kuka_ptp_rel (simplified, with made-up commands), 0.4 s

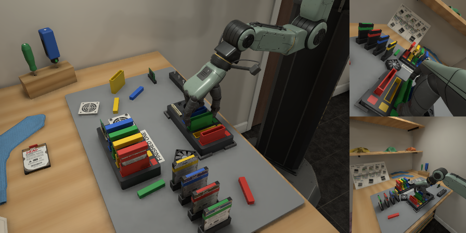R joints 16 -3 112 -2 -71 7, 541 -121 82, 2 3 -100, 92 -39 1, 47, tips 19 12 149, 19 102 150, 8 54 76, -13 52 68. Torso joints 781. Base. Camera 1100 237 649, -59 -48 -65, -64 77 0

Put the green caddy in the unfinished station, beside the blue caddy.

PTP_REL {A1 0.04, A2 -0.06, A3 -0.32, A4 0.02, A5 0.39, A6 -0.03}
GRIP(45.8)
SET_thumb({thumb_x -1.1, thumb_y -21.3, thumb_z 2.0})
SET_index({index_x -1.7, index_y 20.1, index_z 1.0})
